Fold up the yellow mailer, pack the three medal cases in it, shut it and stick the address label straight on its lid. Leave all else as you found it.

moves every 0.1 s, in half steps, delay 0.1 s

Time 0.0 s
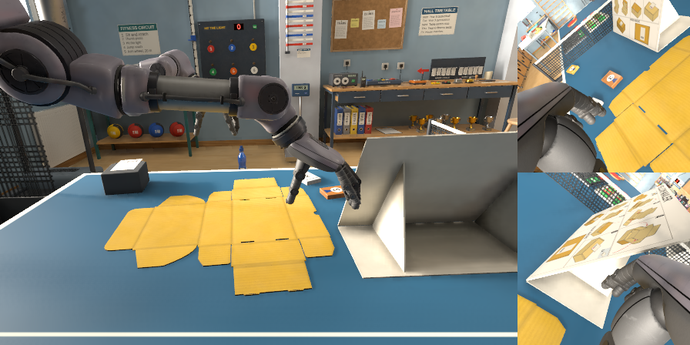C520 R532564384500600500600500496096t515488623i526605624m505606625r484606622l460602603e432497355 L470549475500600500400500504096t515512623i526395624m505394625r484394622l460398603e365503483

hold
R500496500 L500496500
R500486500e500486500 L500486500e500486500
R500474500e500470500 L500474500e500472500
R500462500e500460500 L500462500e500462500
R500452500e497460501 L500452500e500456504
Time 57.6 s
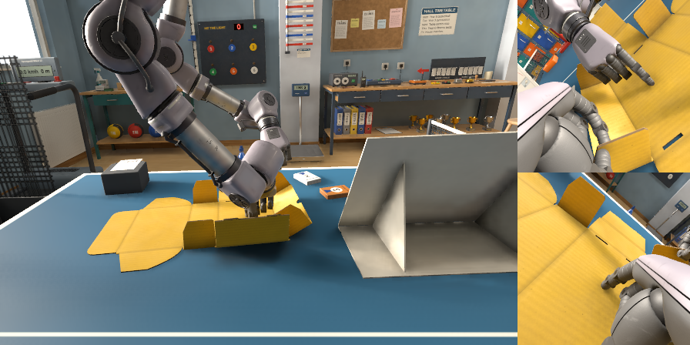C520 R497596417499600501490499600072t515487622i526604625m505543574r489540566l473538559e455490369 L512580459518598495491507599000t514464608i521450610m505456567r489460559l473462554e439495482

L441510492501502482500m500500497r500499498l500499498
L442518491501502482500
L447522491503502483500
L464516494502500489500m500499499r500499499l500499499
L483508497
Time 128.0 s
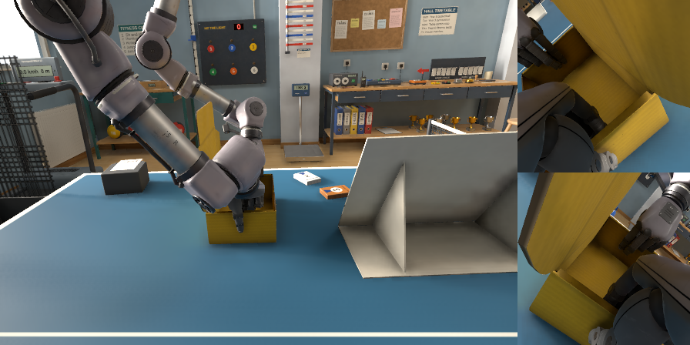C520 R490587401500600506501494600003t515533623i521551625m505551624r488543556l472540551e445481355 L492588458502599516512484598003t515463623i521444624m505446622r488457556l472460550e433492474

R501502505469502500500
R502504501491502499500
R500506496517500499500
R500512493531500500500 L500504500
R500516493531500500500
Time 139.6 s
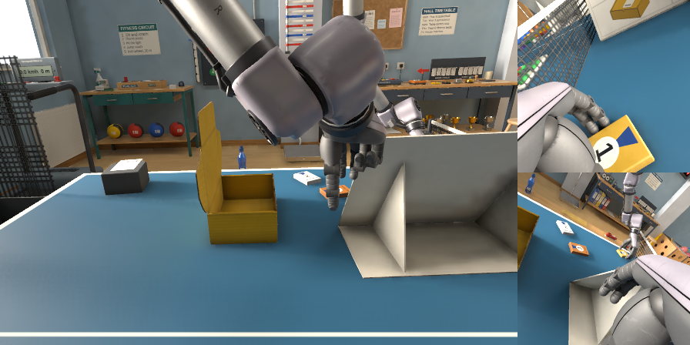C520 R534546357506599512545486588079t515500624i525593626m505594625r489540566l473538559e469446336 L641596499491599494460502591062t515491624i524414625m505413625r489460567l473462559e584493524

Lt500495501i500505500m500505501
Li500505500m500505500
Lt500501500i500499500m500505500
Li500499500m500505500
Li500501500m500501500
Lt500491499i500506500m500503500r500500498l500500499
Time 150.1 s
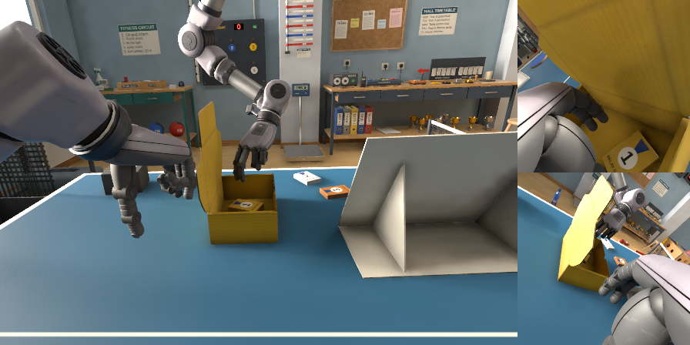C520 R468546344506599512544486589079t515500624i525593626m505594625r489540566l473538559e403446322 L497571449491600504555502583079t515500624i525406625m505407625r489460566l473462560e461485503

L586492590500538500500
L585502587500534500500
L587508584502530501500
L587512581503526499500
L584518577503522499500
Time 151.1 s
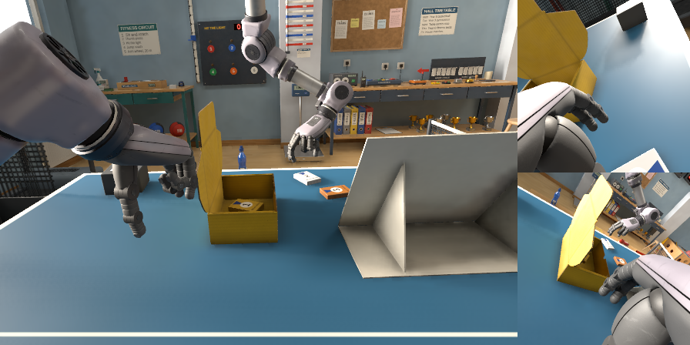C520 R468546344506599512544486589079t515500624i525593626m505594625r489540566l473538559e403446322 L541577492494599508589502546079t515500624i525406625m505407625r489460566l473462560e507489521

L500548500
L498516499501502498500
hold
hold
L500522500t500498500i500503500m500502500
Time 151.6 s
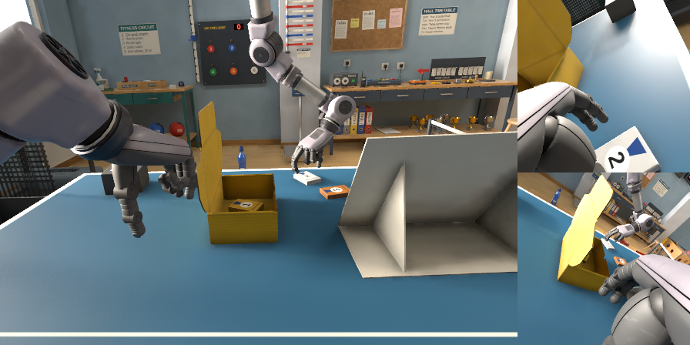C520 R468546344506599512544486589079t515500624i525593626m505594625r489540566l473538559e403446322 L543587494494599508590502544079t515500624i525406625m505407625r489460566l473462560e511492515

L500542500t500495500i499506500m500505500
L500542500i499506500m500505500
L500532500500502500500t500495500i499506500m500505500
L500518500t500495500i499506500m500505500
Lt499495500i499506500m500505500
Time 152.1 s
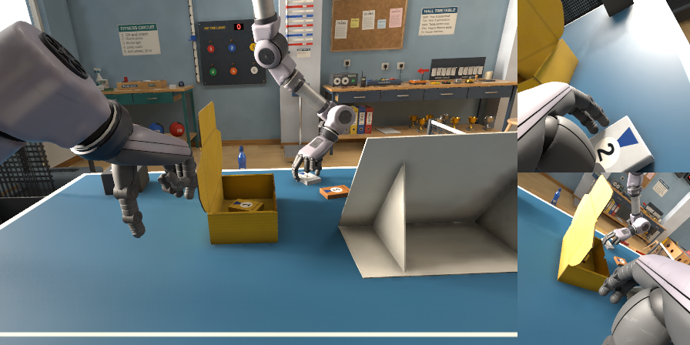C520 R468546344506599512544486589079t515500624i525593626m505594625r489540566l473538559e403446322 L542595494494599508590502543068t516495624i524413625m505412625r489460566l473462560e516493511

L500502500t499495500i499505500m500505500
Lt500495500i499505500
Lt500495500i500505500m500505500
Lt500499500i500500501m500505500
Li500499500
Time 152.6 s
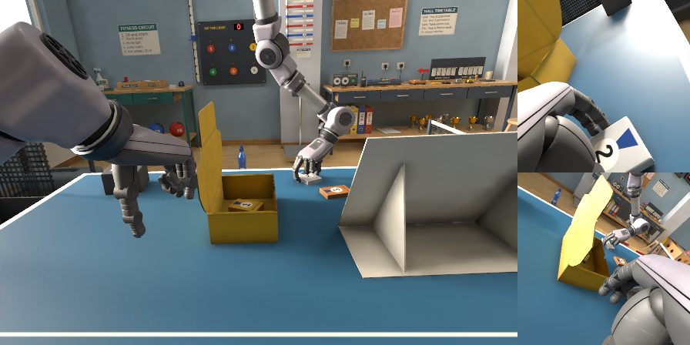C520 R468546344506599512544486589079t515500624i525593626m505594625r489540566l473538559e403446322 L542595494494599508590502543058t515492624i523420626m505417625r489460566l473462560e516493510

Lm500505500
hold
Lm500504500
Lm500504500
Lm500501500
Lt500490500i500504500m500503500r500500499l500500499
Lt501481498i499508499m500507499r500500497l500500497
Lt502475497i499512499m500511498
L500498500r500500497l500500497
L500478500t502476496i499513498m500513497r500500497
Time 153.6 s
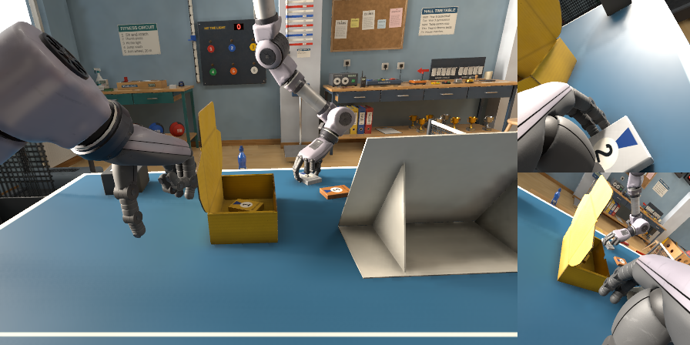C520 R468546344506599512544486589079t515500624i525593626m505594625r489540566l473538559e403446322 L542596494494599508590502543053t515489624i523421625m505420625r489460564l473462557e516493510

L502452501i499513498r500500497l500500498
L501424503r500500497l500500498
L495410497500498500500
L467426470500492500500r500499497l500499498
L437454443500486500500
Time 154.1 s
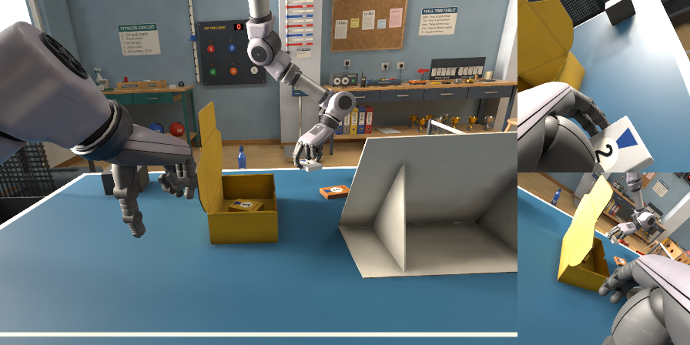C520 R468546344506599512544486589079t515500624i525593626m505594625r489540566l473538559e403446322 L542581494495599509590501543052t515489624i523421625m505421625r489460559l473462554e509490519

L420472428499482502500
L418474424499480502500r500499499l500499498
L422476429498480499500
L423478427498478499500
L424482425499476502500r500499499l500499499
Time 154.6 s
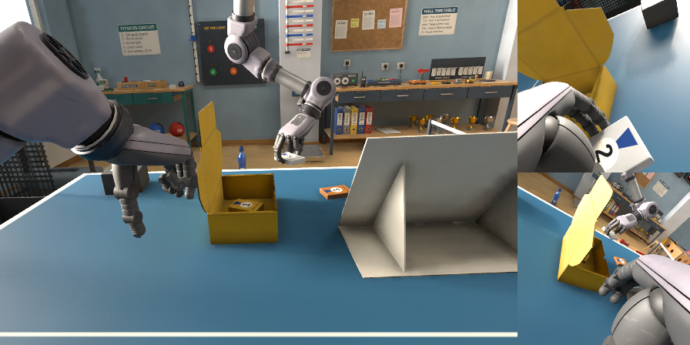C520 R468546344506599512544486589079t515500624i525593626m505594625r489540566l473538559e403446322 L523572476494600508582501557052t515489624i523421625m505421625r488458557l472461551e489489519

L426486425499474502500
L430492427497472501500
L433496429497470501500
L440500433499470502500
L444506435500468500500
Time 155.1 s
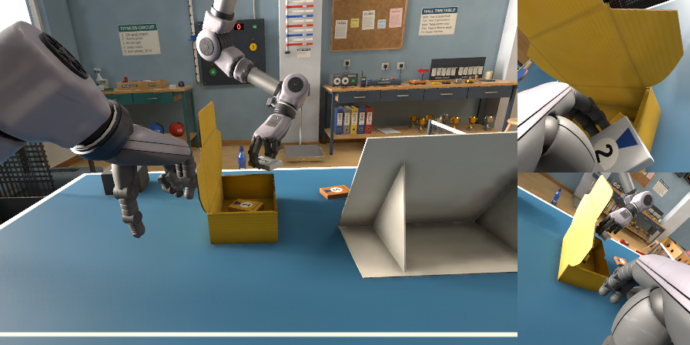C520 R468546344506599512544486589079t515500624i525593626m505594625r489540566l473538559e403446322 L504569457492600505566501575052t515489624i523421625m505421625r488457556l472460550e469487509

L449508438500466500500
L453510443499468502500
L471506463499480502500
L491502488
hold
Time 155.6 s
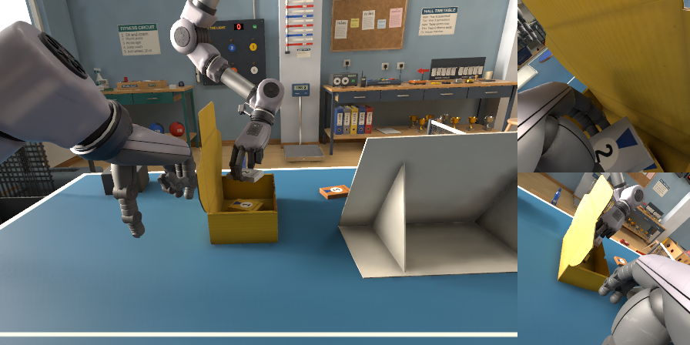C520 R468546344506599512544486589079t515500624i525593626m505594625r489540566l473538559e403446322 L491571441490599503544502590052t515489624i523421625m505421625r488457556l472460550e454482497

hold
L501534498
L503570499
L503580499
L502572501
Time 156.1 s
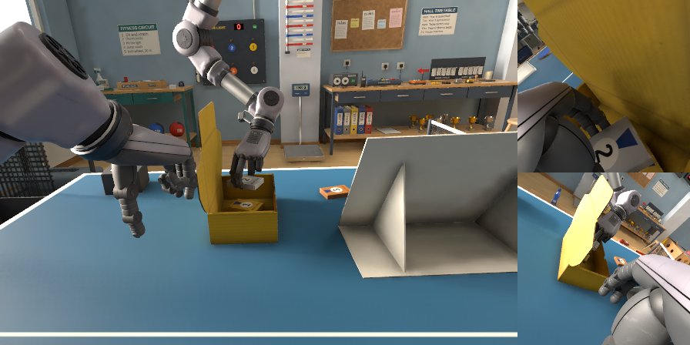C520 R468546344506599512544486589079t515500624i525593626m505594625r489540566l473538559e403446322 L491578441490599503543502590052t515489624i523421625m505421625r488457556l472460550e458485495

L499554502
L500536500
L500516500
L500504500
hold
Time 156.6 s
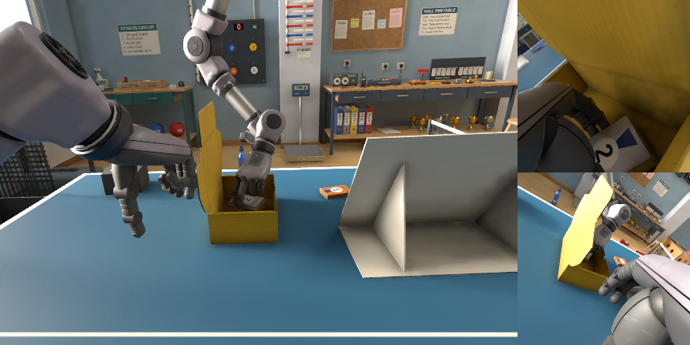C520 R468546344506599512544486589079t515500624i525593626m505594625r489540566l473538559e403446322 L492591441490599503543502590052t515489624i523421625m505421625r488457556l472460550e464489493

hold
Lt501488499i500506499m500506499
Lt499500500i500501500m500501500
Lt500501500i500499500m500499500
hold
Lt501500500i500499500m500499500
Li500499500m500499500
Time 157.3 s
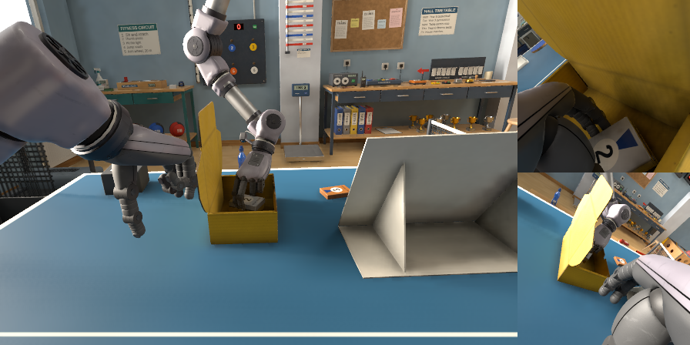C520 R468546344506599512544486589079t515500624i525593626m505594625r489540566l473538559e403446322 L492591441490599503543502590056t514491624i523420625m505420625r488457556l472460550e464489493

Lt500504500i501494500m500495500
Lt500507500i501491500m500491500r500502505l500501504
Lt500509500i501489500m500489500r500503506
Lt500506500m500492500r500502508l500501504
Lt500502500l500501504
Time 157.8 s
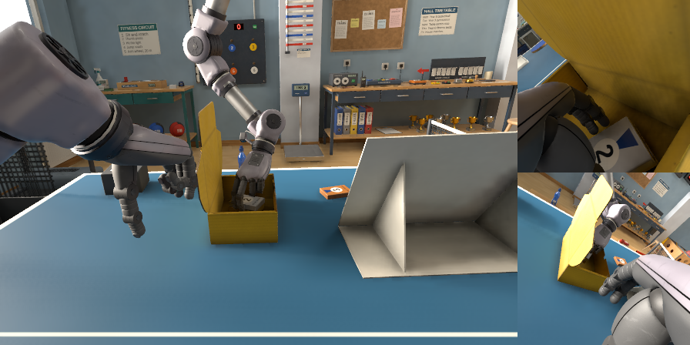C520 R468546344506599512544486589079t515500624i525593626m505594625r489540566l473538559e403446322 L492591441490599503543502590072t515498624i524410626m505411625r489459560l472461554e464489493

Lr500500504l500501504
Ll500501504
hold
hold
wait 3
L500488500
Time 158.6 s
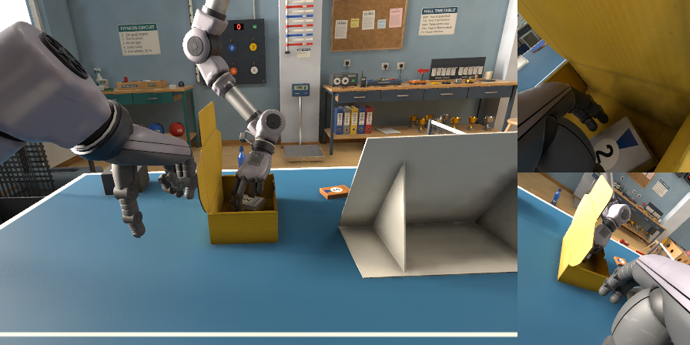C520 R468546344506599512544486589079t515500624i525593626m505594625r489540566l473538559e403446322 L492591441490599503543502590078t515500624i525407626m505407625r489460566l473462560e464489493

L500464500
L500438500
L499414502
L524414507500494500500
L568436518502480501500
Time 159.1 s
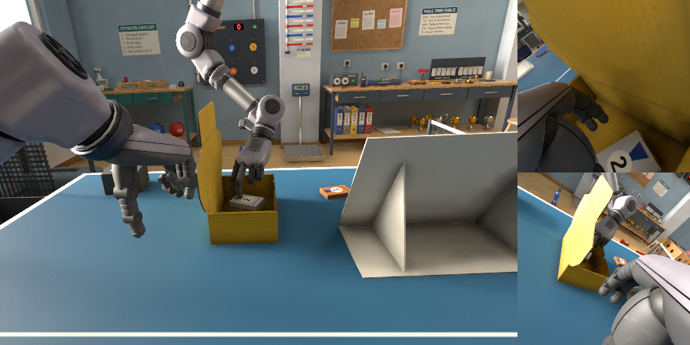C520 R468546344506599512544486589079t515500624i525593626m505594625r489540566l473538559e403446322 L492578441490599503543502590078t515500624i525407625m505407625r489460566l473462560e458485495

L605456527502470501500
L617470531502468501500
L616482533500468500500
L617494534500466500500
L616504536500468500500
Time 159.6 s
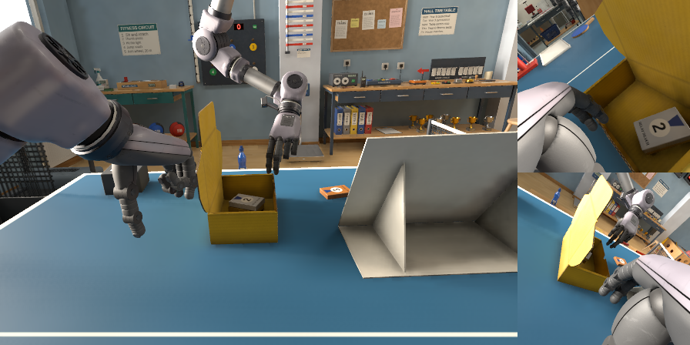C520 R468546344506599512544486589079t515500624i525593626m505594625r489540566l473538559e403446322 L516567448489599501521501598078t515500624i525407625m505407625r489460566l473462560e470487509

L613514534500468500500
L610522534501468498500
L607526535499470497500
L597534533499474497500
L587548530499476497500
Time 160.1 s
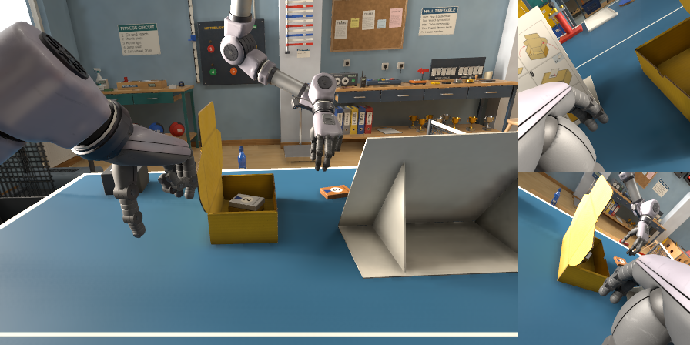C520 R468546344506599512544486589079t515500624i525593626m505594625r489540566l473538559e403446322 L546570457489599498491501600078t515500624i525407625m505407625r489460566l473462560e490490517

L559560519501484498500
L527574509501492498500
L506564501
L498534499
hold
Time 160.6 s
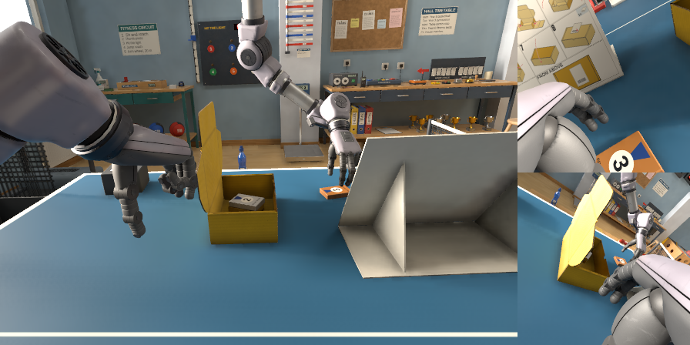C520 R468546344506599512544486589079t515500624i525593626m505594625r489540566l473538559e403446322 L560586462489599495478502598078t515500624i525407625m505407625r489460566l473462560e502494510

hold
hold
L497520501t500496500i500503500m500504500
L496540502t500495500i500505500m500505500
L496544502t500495500m500505500
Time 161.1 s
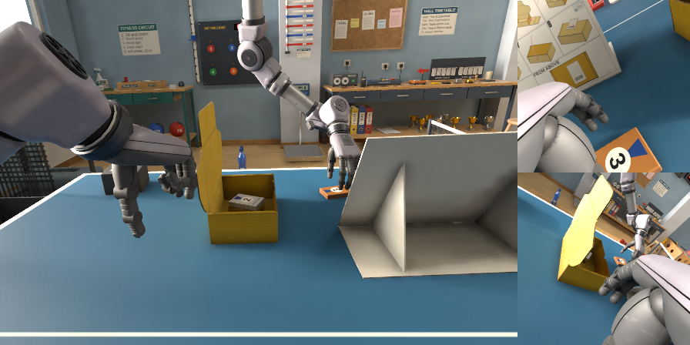C520 R468546344506599512544486589079t515500624i525593626m505594625r489540566l473538559e403446322 L560588462490599496479502598077t515499624i525408625m505408625r489460566l473462560e503495508

L499534502500502500500t500495500i500505500m500505500
L499520502t500495500i500505500m500505500
Lt500495500i500505500m500505500
Lt500495500i500505500m500505500
Lt500495500i500505500m500505500
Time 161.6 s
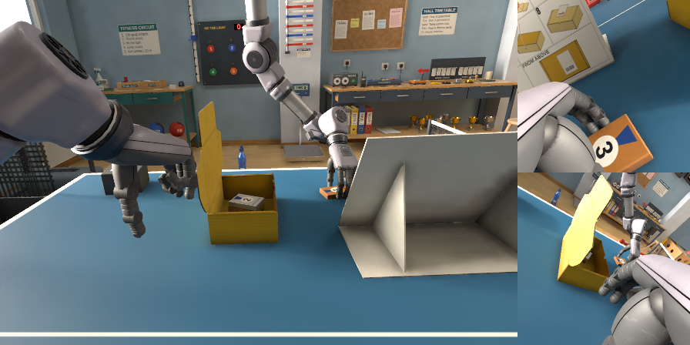C520 R468546344506599512544486589079t515500624i525593626m505594625r489540566l473538559e403446322 L559595463490599496480502598061t515492624i524416625m505415625r489460566l473462560e506496504

Lt500495500i500505500m500505500
Lt500501500i500500499m500505500
Lt500499500i500501500m500500501
Lt501490500i500504500m500503500r500500499l500500499
L499502502t501480498i499509500m500507499r500500497l500500497
Lt502475496i499512498m500511497
Lr500500497l500500498
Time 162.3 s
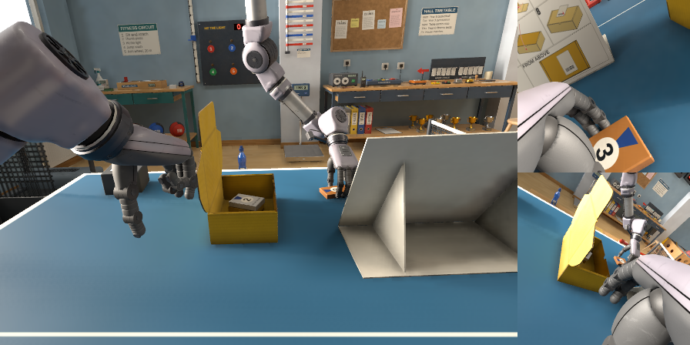C520 R468546344506599512544486589079t515500624i525593626m505594625r489540566l473538559e403446322 L559595462490599496480502598054t515488625i524420625m505419625r489460565l473462558e506496504

Lt502476496i499514498m500513497r500500497l500500498
Lr500500497l500500498
Lr500500497l500500498
hold
L499498502r500499497l500499498
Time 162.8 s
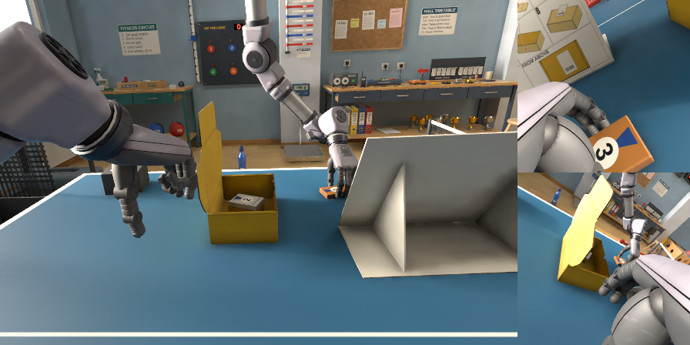C520 R468546344506599512544486589079t515500624i525593626m505594625r489540566l473538559e403446322 L559595462490599496480502598052t515488624i523420625m505420625r489460560l473462555e506496504

L499478502
L500452500
L500422500m500512498r500499499l500499498
L492406498500502500500
L454420484500512500500
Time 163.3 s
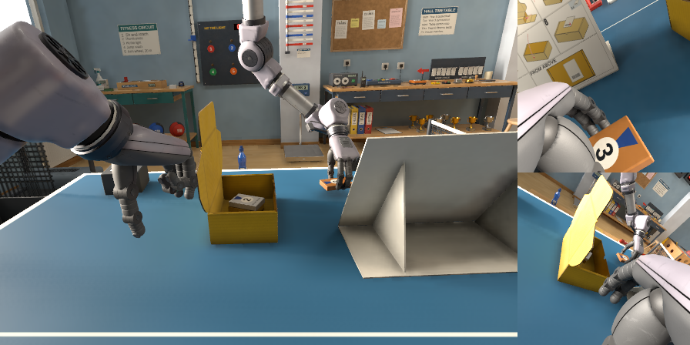C520 R468546344506599512544486589079t515500624i525593626m505594625r489540566l473538559e403446322 L559586463490599496479502598052t515488624i523420625m505420625r488459557l473461552e502494510

L412446467499524502500m500512497r500499499l500499499
L386458456499530502500
L388462457499532502500
L386468461499532502500
L383474461499532502500
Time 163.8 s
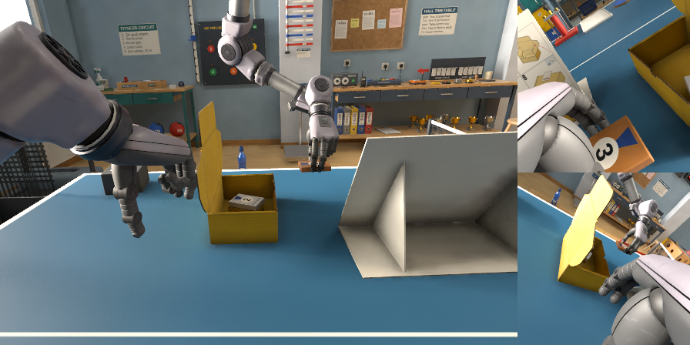C520 R468546344506599512544486589079t515500624i525593626m505594625r489540566l473538559e403446322 L538570455490599499500501600052t515488624i523420625m505420625r488457555l472460551e485490515

L383482461499532502500
L388492465499532502500
L395504469499530502500
L403512474499528502500
L407520476499528502500
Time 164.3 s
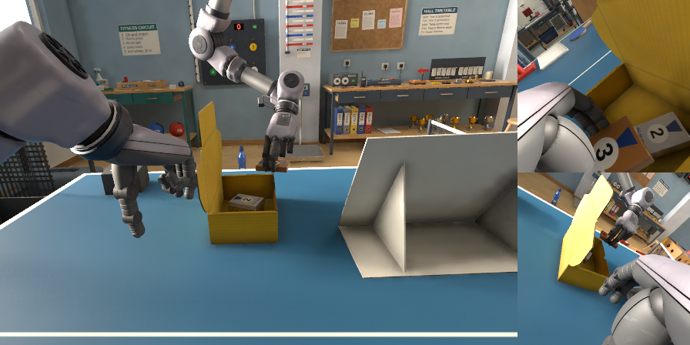C520 R468546344506599512544486589079t515500624i525593626m505594625r489540566l473538559e403446322 L508567445490599502528501596052t515488624i523420625m505420625r488457555l472460551e464486506

L416522480499524502500
L449514488500514500500
hold
L500500500
hold
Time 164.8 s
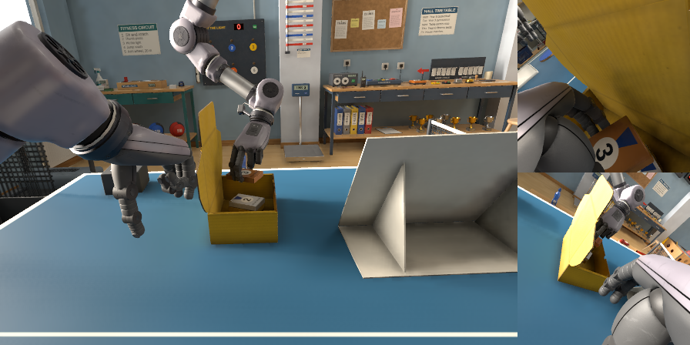C520 R468546344506599512544486589079t515500624i525593626m505594625r489540566l473538559e403446322 L491571441490599503544501590052t515488624i523420625m505420625r488457555l472460551e454482496

L500504500
L500530500
L500556500
L500562500
L500554500
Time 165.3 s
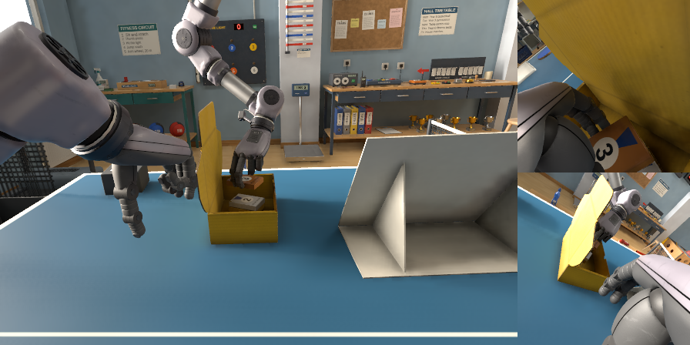C520 R468546344506599512544486589079t515500624i525593626m505594625r489540566l473538559e403446322 L491577441490599503544501590052t515488624i523420625m505420625r488457555l472460551e457484495

L502542501
L500528500
L500514500
hold
hold
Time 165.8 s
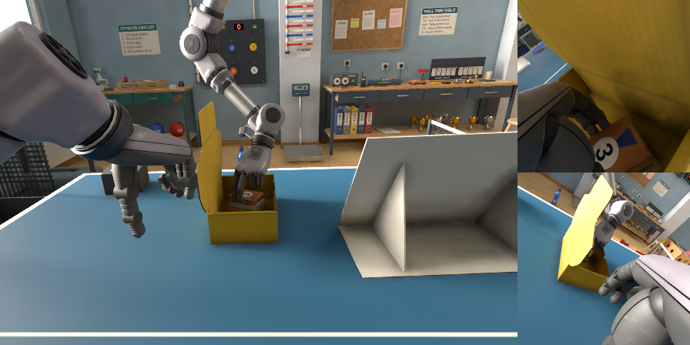C520 R468546344506599512544486589079t515500624i525593626m505594625r489540566l473538559e403446322 L491587441490599503543502590052t515488624i523420625m505420625r488457555l472460551e462488493

hold
Lt501481498i499510499m500509498
Lt500494500i500503500m500503500
Lt500501500i500499500m500499500
hold
Li500499500m500499500
Lt501500500i500499500m500499500
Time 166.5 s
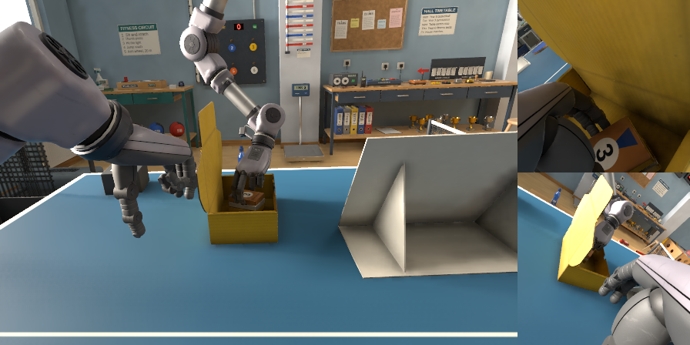C520 R468546344506599512544486589079t515500624i525593626m505594625r489540566l473538559e403446322 L491587441490599503544501590056t514490625i524419625m505419626r488457555l472460551e462488493

Lt500502500i500497500m500497500
Lt500506500i501494500m500493500r500501503l500501502
Lt500508500i501491500m500491500r500501505l501502505
Lt500508500i501491500m500491500r500501506l501502506
Lr500501506l500502505
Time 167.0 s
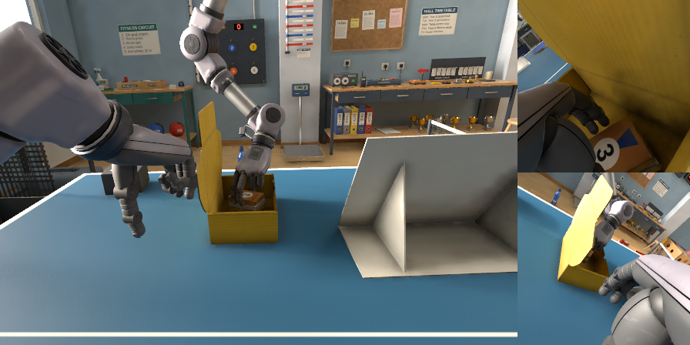C520 R468546344506599512544486589079t515500624i525593626m505594625r489540566l473538559e403446322 L491587441490599503544502590071t515497625i524410625m505410626r488458559l473461554e462488493

Lr500501505l500501504
hold
Lr500501502
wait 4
L500496500
L500482500
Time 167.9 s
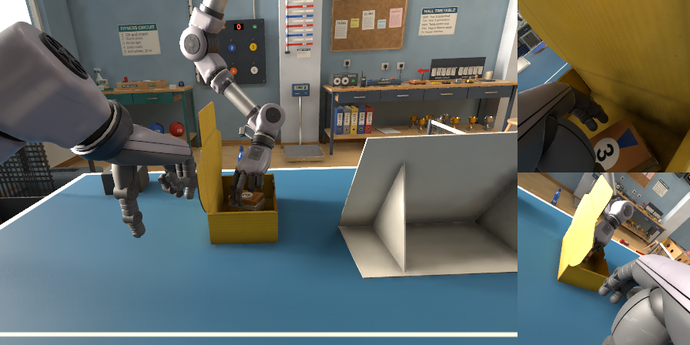C520 R468546344506599512544486589079t515500624i525593626m505594625r489540566l473538559e403446322 L491587441490599503544501590079t514500625i525407625m505406626r489460566l473463559e462488493

L500464500
L500444500
L505430503500498500500
L535432516497482498500
L567442532495464497500
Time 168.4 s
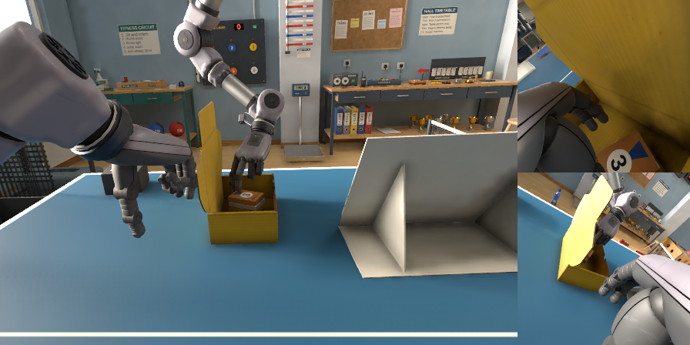C520 R468546344506599512544486589079t515500624i525593626m505594625r489540566l473538559e403446322 L492575441490599503543501590079t515500625i525407625m505406626r489460566l473463559e456484496

L585448540496456495500
L588446540494456494500
L587448539494456494500
L588448540494454494500
L588448540495454492500
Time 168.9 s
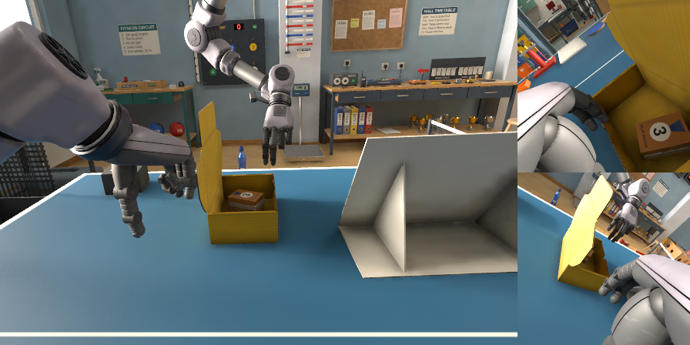C520 R468546344506599512544486589079t515500624i525593626m505594625r489540566l473538559e403446322 L512561451494600496508505600079t515500625i525407625m505406626r489460566l473463559e462479516

L587448539495454492500
L587448539494454494500
L583450537494458494500
L550470521497474493500
L519490507
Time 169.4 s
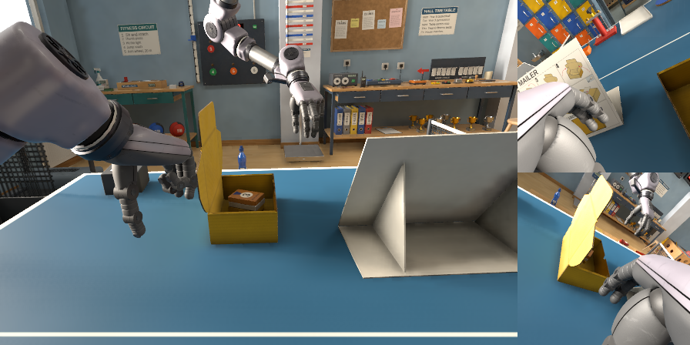C520 R468546344506599513544486589079t515500624i525593626m505594625r489540566l473538559e403446322 L535547461502600490469510594079t515500625i525407625m505406626r489460566l473463559e475470537

hold
L502500501500500500500
L501500503
hold
B499500501
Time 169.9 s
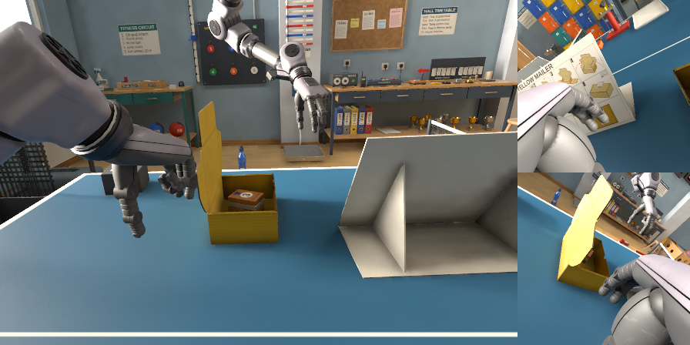C520 R468546344506599512544486589079t515500624i525593626m505594625r489540566l473538559e403446322 L538545462504599490464511593079t515500625i525407625m505406626r489460566l473463559e477469539

B492499508
L500500500 B478498522
B462496537
B450494548
B444493554
